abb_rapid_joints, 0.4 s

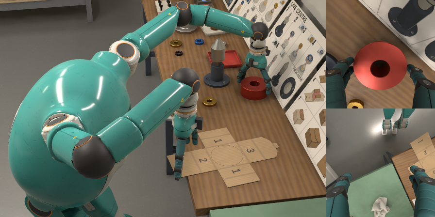R joints 135 79 -81 114 122 -98 -24, 394 -194 267, 0 0 -100, 0 100 0, 126, tips 0 -75 146, 12 74 147, -12 74 147. L joints 88 93 -81 73 -75 77 -31, 492 565 40, 1 0 -100, 87 -50 0, 119, tips 0 68 147, 12 -68 147, -12 -68 147. Torso joints 428. Base. Camera 659 -1282 1206, -23 79 -57, 96 27 -2
T_ROB_R: MoveAbsJ [134.9,78.9,-81.0,114.1,122.4,-98.0,-23.6], vmax, fine, tool0;
T_ROB_R: g_MoveTo 126.1;
T_ROB_R: Set_thumb [0.0,-74.9,145.6];
T_ROB_R: Set_index [11.5,73.6,146.7];
T_ROB_R: Set_middle [-11.5,73.6,146.7];
T_ROB_L: MoveAbsJ [88.5,93.4,-80.9,72.9,-75.1,77.2,-31.2], vmax, fine, tool0;
T_ROB_L: g_MoveTo 119.0;
T_ROB_L: Set_thumb [0.0,68.2,146.6];
T_ROB_L: Set_index [11.5,-67.9,147.4];
T_ROB_L: Set_middle [-11.5,-67.9,147.4];
Set_torso [428.5];
Set_base [0.0,0.0,0.0];

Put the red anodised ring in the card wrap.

T_ROB_L: MoveAbsJ [87.6,93.1,-81.1,72.8,-75.0,76.1,-31.3], vmax, fine, tool0;
T_ROB_L: g_MoveTo 111.8;
T_ROB_L: Set_thumb [0.0,61.9,145.7];
T_ROB_L: Set_index [11.5,-61.5,146.5];
T_ROB_L: Set_middle [-11.5,-61.5,146.5];
Set_base [-0.1,0.0,0.0];
